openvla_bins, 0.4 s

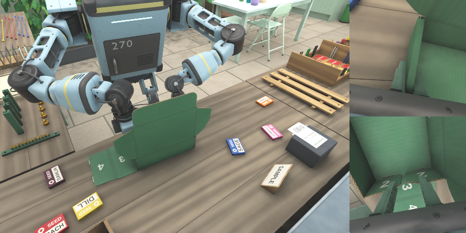R -158 97 733, 3 79 61, 45 53 -72, 43. L 47 70 843, 24 95 19, -90 29 -33, 9. Base. Camera 634, 0 -75 -66

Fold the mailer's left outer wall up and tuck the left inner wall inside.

128 128 128 128 128 128 105 128 122 123 127 127 130 14 128 128 128
